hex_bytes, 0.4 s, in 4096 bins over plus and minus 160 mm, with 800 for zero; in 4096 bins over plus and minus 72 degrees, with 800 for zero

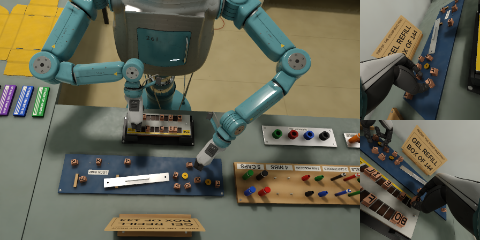R -70 908 441, 0 100 0, -1 0 -100, 5, tips 15 32 124, 16 60 125, 7 44 63. L 176 961 317, 0 100 0, 61 0 79, 15, tips 15 -26 125, 15 -68 125, 6 -44 74. Base. Camera 1017, 9 89 46, 100 -10 0

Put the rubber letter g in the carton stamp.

8037FE87580180080EFFF800800800800800800800800800800800800800800800D97800800800800800800800800800800800800
